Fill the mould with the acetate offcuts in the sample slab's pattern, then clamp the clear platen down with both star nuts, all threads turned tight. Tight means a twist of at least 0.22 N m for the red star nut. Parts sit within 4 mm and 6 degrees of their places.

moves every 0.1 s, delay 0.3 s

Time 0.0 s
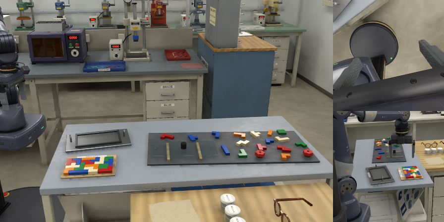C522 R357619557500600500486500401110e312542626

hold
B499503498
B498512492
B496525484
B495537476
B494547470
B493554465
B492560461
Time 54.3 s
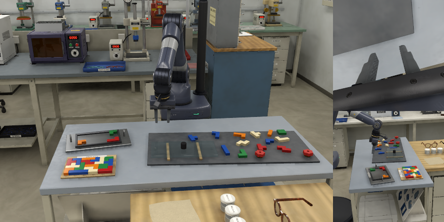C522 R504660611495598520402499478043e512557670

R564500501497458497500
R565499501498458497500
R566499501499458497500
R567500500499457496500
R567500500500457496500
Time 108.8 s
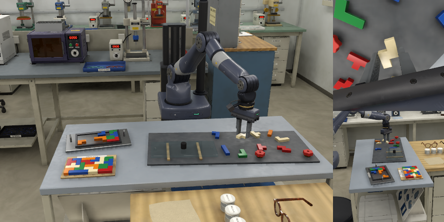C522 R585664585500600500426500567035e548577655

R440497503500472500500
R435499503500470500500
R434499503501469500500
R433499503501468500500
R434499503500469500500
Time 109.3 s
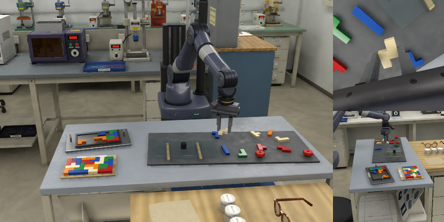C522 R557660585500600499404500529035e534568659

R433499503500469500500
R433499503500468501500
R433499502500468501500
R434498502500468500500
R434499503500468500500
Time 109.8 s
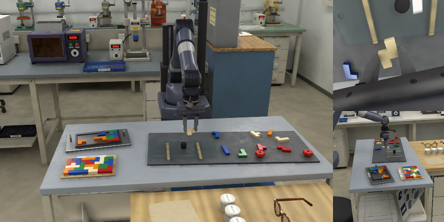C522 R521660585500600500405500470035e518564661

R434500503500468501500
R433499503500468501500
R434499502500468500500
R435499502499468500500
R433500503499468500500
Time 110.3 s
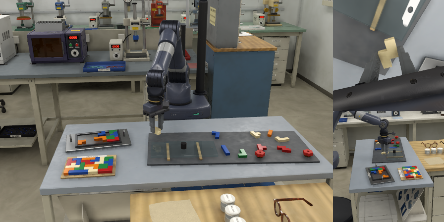C522 R484660585500600500438500421035e501566660

R434502503500468501500
R434505503500468501500
R439508502500471500500
R447510502500474500500
R461511502499481501500
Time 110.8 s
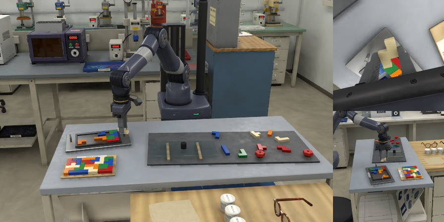C522 R448661585500600500493500400035e484576657

R475511502499488501500
R489508501500494501500
R497505500
R501502500500499500500
hold
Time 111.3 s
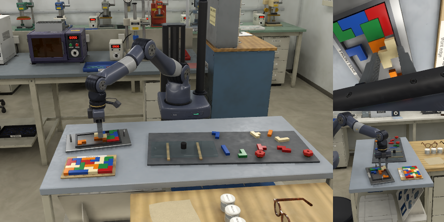C522 R429667586499600500524500403035e473587655

hold
hold
R500499501
R501499501
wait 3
R501500501
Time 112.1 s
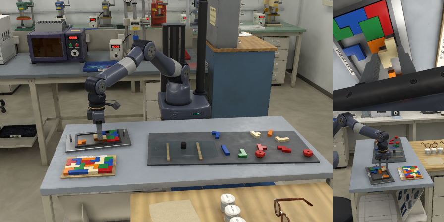C522 R429667585499600500525500403035e473587655

R501501501499500500500
R501502501
R500503501
R500504501
R500504501
R501504501
R501504501
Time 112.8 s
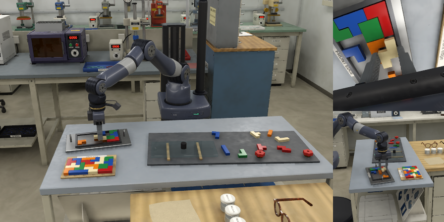C522 R429669585499600499525499403035e473587655

R500502500
R500500500
hold
R501499501
hold
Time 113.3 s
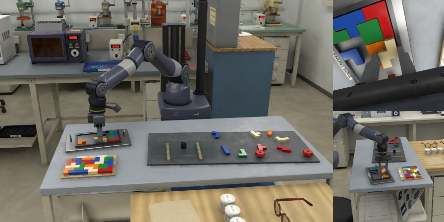C522 R429671585499600499525500403035e473588654

R500499501500500500510
R500499501500500500505
hold
hold
R502497501500501500500
R505494501500502500500
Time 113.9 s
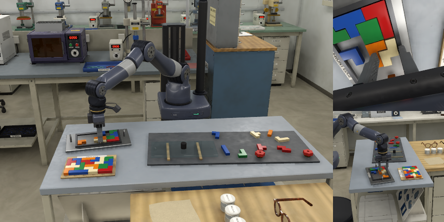C522 R429671585500600499525500403040e473588654

R514491501500506500500
R528487502500512500500
R543486502500519500503
R556487503500525500500
R564491503500529500500
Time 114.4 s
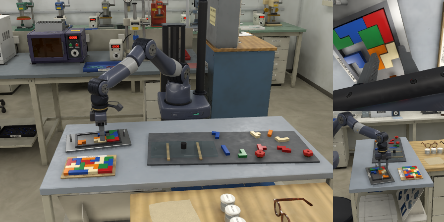C522 R434669586500600500518500402040e474585655

R569495503500531500500
R569498504500531500500
R568499504500531499500
R568499503500531499500
R567499503500531500500
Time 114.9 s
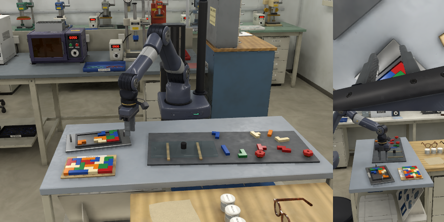C522 R470664588499600499463499407043e495568660

R568499503500531500500
R568499503500531499500
R568499503500532499500
R567500503500532499500
R567500503500531499500
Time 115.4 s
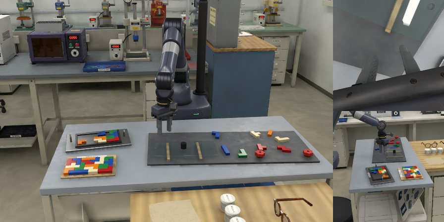C522 R508664590499600500418499443043e512562663

R568499503500531499500
R568499503500531499500
R568500503500531500500
R567500502500531500500
R567499502500531499500
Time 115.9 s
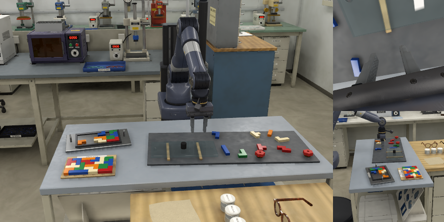C522 R545664592499600500400499499043e529563663

R567499503500532499500
R567499503499532499500
R567500503499531500500
R567500503500531500500
R566500503500531499500
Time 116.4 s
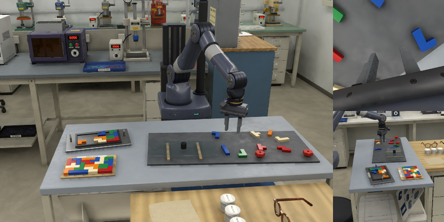C522 R583664594499600500416500555043e546570662

R565499503499531499500
R558501503499527499500
R547503502500522499500
R531504501500515499500
R517505501499509500500
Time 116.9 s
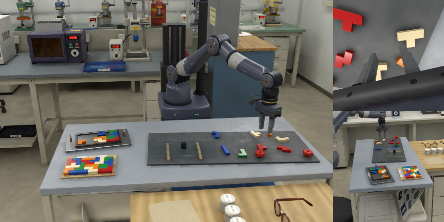C522 R618665597499600500458500591043e565586659

R507504501
R501503500500501499500
R499502500
hold
hold
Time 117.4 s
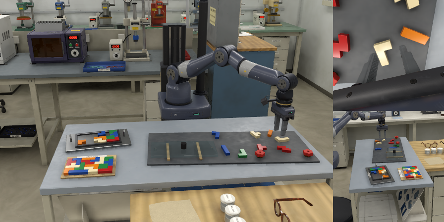C522 R628667597500600500473500596043e571595658

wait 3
R498499500
hold
hold
R499498501
hold
R499499501
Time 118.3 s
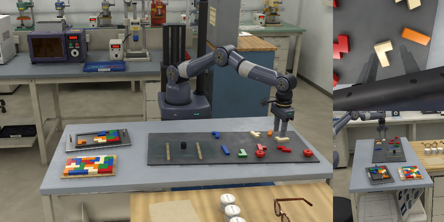C522 R628668597500600500473500596043e571595658

R498501499
R497502497
R497504495
R497506495
R498507497500499501500
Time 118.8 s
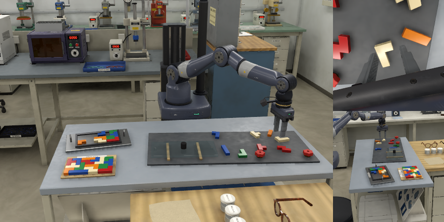C522 R627668596500600500473500596043e571595658

R499508499
R499506501500500500500
R499504501
R499502500
hold
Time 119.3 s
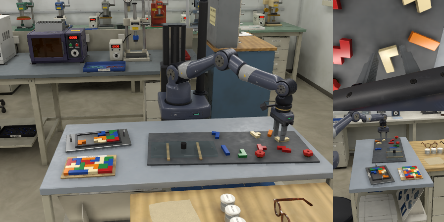C522 R627672594499600500473500596043e571599656

R499500501
R499499501500500500487
hold
R499499501
hold
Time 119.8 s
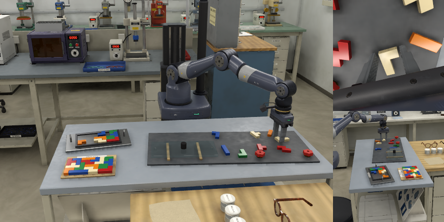C522 R627673594499600500473500596038e571599656

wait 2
R499495501
R499489501
R499482501
R499478501
R497476501500499500500
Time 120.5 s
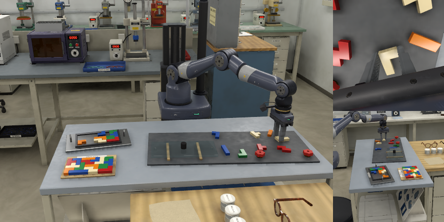C522 R627671594499600500473500596035e571598656

R492477501500498500500
R479482501500496500500
R465487502500492500500
R450493502500489499500
R440497503500487500500
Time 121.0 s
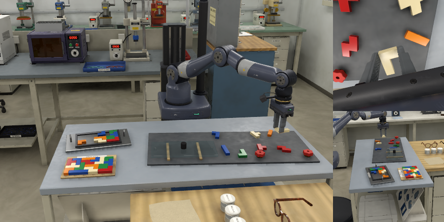C522 R623661594499600500470500595035e568591658

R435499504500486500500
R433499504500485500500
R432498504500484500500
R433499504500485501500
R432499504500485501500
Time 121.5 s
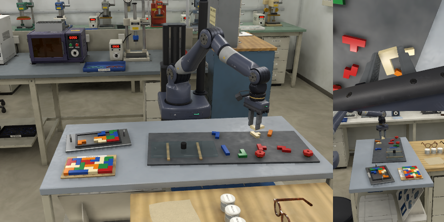C522 R591659595500600500447500585035e550571663

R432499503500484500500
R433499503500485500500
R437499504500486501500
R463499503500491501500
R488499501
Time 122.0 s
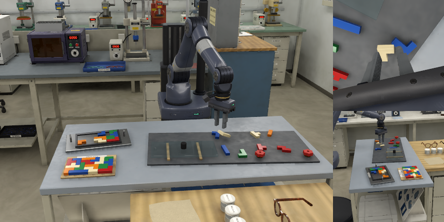C522 R554659595500600499425501566030e532561667

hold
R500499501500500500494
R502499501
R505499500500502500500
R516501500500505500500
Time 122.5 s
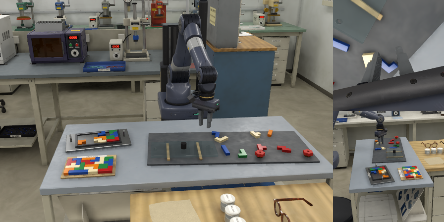C522 R545659596500600499420500560029e528559668

R527504499500507500500
R537507499500509500500
R541509499500510500500
R535510499500509500500
R524510499500506500500
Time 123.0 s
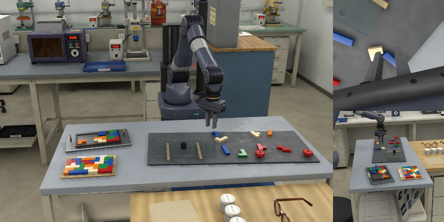C522 R556661595500600500426500568024e533562666

R513508500500503500500
R505505501
R500502501
hold
hold
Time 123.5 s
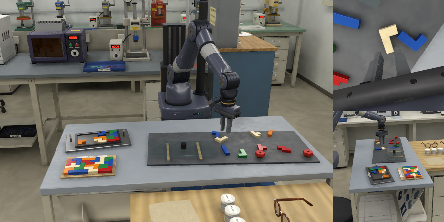C522 R568665595499600500433499574024e539566663

hold
R499504501
R499508501
R499511501500500499500
R499512501
R499511501
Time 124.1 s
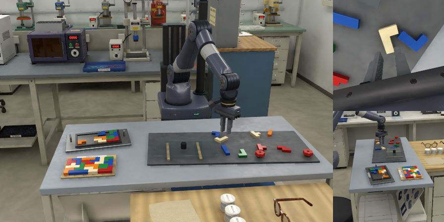C522 R568667595499600500433499574024e540567662

R499508500
R499504501
R499502501
hold
hold
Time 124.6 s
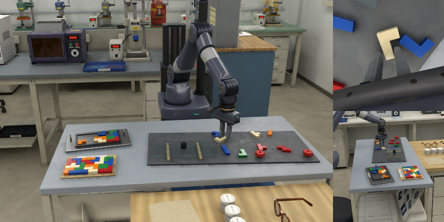C522 R568673595500600500433500574024e540568660

R499499501499500500488
hold
hold
R500499500
hold
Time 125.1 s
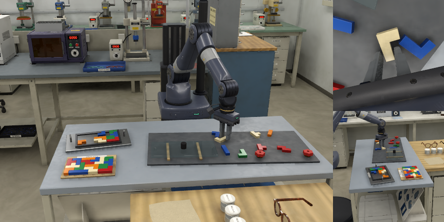C522 R568674595500600500433500574023e540568661

hold
hold
R499495501
R499490501
R499483501
R499478501
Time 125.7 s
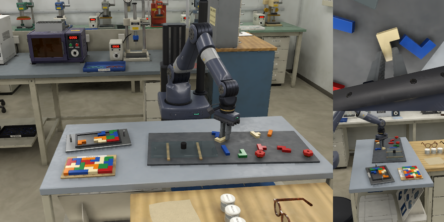C522 R568673595500600499433500574016e540568661

R496476501500499500500
R491477501500498500500
R480482502500496500500
R466488505501492500500
R451493506500489500500
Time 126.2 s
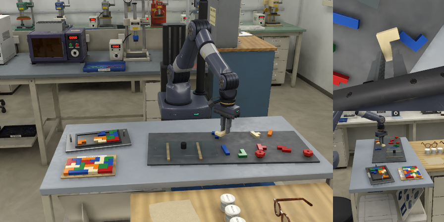C522 R567663595500600499432500574016e538564665

R441497507500487500500
R435499508500485500500
R434500507500485500500
R433500508500485500500
R433500508500484501500
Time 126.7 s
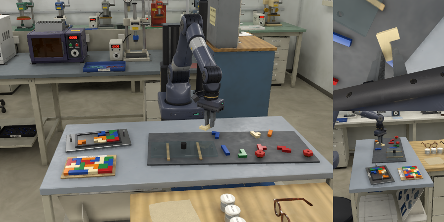C522 R543659597500600500420500560016e525558669

R434499507500484501500
R434499508500484501500
R434499508500485500500
R433500507500485500500
R433500507500484501500
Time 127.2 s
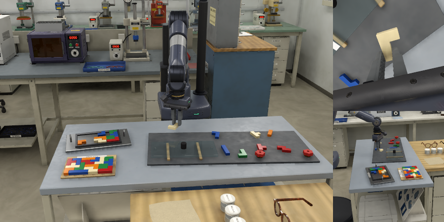C522 R507659600501600500406501534016e510556672

R435499507500484501500
R435499508500485501500
R435501507500485501500
R435503507500484501500
R438506507500485500500
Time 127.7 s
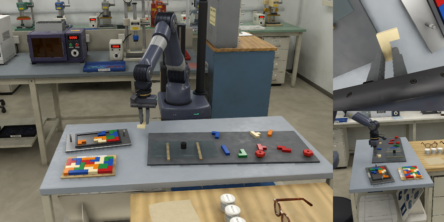C522 R470659603501600500400501505016e495559672

R448509506500488500500
R460511505500491501500
R476512503500494501500
R489511501
R497509501499499500500
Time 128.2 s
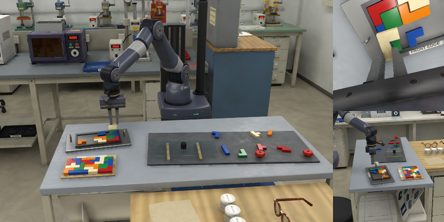C522 R438662606501600500402501480016e479568669

R500505501
R501503500
R501501500
hold
hold
